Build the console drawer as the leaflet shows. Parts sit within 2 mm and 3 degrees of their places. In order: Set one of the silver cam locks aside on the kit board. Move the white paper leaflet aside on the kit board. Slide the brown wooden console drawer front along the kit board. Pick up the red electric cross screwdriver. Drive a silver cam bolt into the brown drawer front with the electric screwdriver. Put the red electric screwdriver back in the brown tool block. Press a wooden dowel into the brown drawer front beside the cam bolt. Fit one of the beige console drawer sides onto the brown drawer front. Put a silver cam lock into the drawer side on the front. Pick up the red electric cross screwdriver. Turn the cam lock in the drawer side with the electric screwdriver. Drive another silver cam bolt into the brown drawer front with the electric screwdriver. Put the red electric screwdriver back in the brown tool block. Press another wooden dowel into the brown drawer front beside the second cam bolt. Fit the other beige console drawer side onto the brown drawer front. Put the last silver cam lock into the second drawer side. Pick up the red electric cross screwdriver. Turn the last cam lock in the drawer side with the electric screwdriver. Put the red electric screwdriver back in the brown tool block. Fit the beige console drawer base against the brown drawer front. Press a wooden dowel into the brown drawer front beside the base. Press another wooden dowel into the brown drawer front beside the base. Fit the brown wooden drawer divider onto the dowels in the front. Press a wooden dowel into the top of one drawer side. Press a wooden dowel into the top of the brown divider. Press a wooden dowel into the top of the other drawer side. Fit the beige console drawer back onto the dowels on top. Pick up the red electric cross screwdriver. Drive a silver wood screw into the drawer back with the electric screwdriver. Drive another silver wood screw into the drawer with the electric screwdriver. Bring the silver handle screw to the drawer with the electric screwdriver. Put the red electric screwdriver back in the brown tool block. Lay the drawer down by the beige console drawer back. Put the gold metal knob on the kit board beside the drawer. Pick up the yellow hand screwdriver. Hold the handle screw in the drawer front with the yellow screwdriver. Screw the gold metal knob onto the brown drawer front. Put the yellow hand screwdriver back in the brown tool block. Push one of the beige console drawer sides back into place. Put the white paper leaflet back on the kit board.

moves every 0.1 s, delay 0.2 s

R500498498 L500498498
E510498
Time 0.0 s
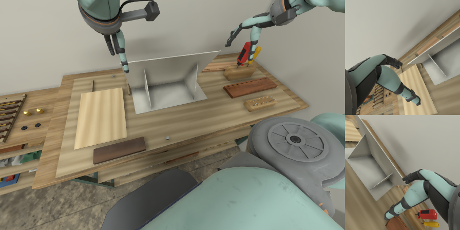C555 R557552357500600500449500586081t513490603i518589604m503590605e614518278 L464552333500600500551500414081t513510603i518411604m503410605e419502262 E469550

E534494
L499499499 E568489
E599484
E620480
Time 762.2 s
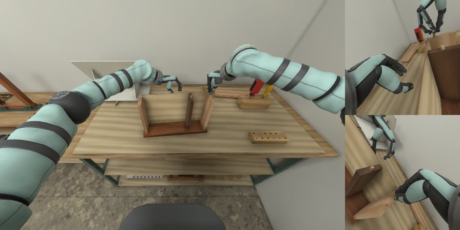C546 R541582368500600505466495594003t512528605i517539604m503549606e605547295 L504595383542590488431524431030t513482604i518440606m504440606e428558312 E500542

R500498499i500509499
Ri500499501
Ri500494501
hold
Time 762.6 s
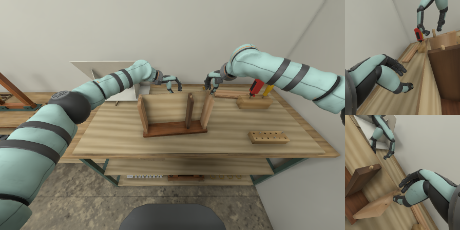C546 R541582368500600505466495594020t513524604i518560604m503554605e605547295 L503595383542590488431523431030t513482604i518440606m504440606e428558311 E500542

hold
hold
hold
R499492499
R499486500
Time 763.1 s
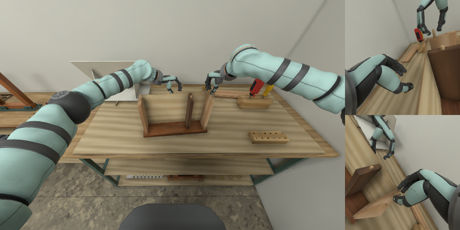C546 R541582368500600505466495594018t513524604i518555605m503554605e605547295 L503595383542590488431523431030t513482604i518440606m504440606e428558312 E500542

R498488505497500500500
R496494510495500500500
R496500509
R498502505499500500500
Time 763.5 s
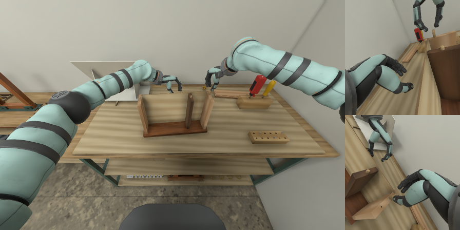C546 R541578370500600502466498594018t513524604i518555605m503554605e603545296 L503595383542590488431523431030t513482604i518440606m504440606e428558312 E500542

R499501501
Rt499501500
hold
hold
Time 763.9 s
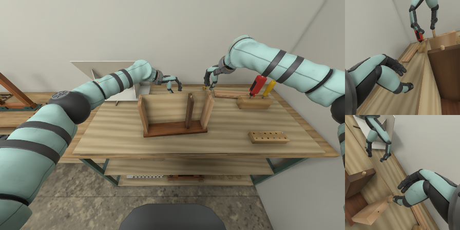C546 R540579372500600500466500594018t513524604i518555605m503554605e601545299 L503595383542590488431524431030t513482604i518440606m504440606e428558312 E500542

hold
R500502499
R500504499
R500506499t499501500
R500507499
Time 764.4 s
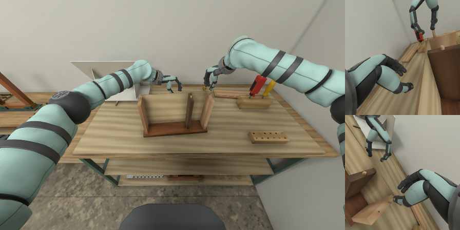C546 R540580373500600500466500594018t513524604i518555605m503554605e601546299 L503595383542590488431524431030t513482604i518440606m504440606e428558312 E500542

R500508499
R500508500t500501500
R500508500
R500509500
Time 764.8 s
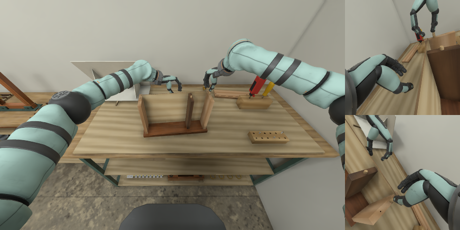C546 R540581373500600500466500594017t512524604i518555605m503554605e601547299 L503595383542590488431524431030t513482604i518440606m504440606e429558312 E500542

R500509500
R500509500
R501510500t500501501
R501510500
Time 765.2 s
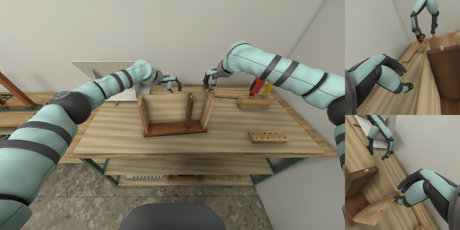C546 R540583373500600500466500594017t512524604i518555605m503554605e600547300 L503595383542590488431524431030t513482604i518440606m504440606e429558313 E500542

R500509500
R500510500
R501511501t501500500
R501512501
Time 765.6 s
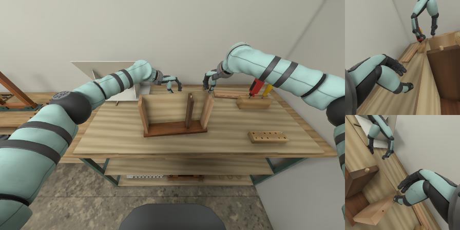C546 R540583373500600500466500594017t512525605i518555605m503554605e601548300 L504595384542590489431524431030t513482604i518440606m504440606e429558313 E500542

Rt502500500
hold
Rt502499501
hold
Rt502499501
hold
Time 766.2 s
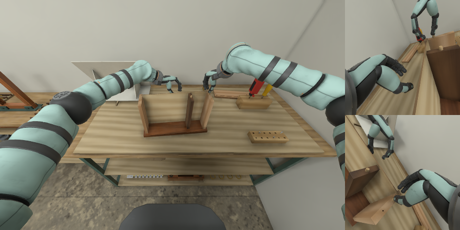C546 R540584374500600500466500594017t512525604i518555605m503554605e600548300 L504595384543590489431524431030t513482604i518440606m504440606e429558313 E500542

R501514501
hold
R501515501t503499501
Rt503498501
hold
R500516501
hold
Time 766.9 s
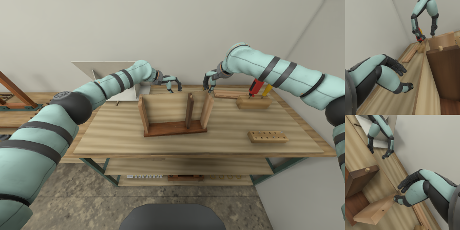C546 R540584374500600500466500594016t512525604i518555605m503554605e600548301 L503595384542590489431524431030t513482604i518440606m504440606e429559314 E500542

hold
R501513501t503497501 L499498501
R501501501t503497502 L493490498501502502500
R499486502t503492502i500503500m500504500 L485480495502503505500
R494467505501504500500t503486501i500509500m500510500 L478470490503505507500
R488454508502508500500t499485499i500514500m500515500 L473463483504506508500e476471495
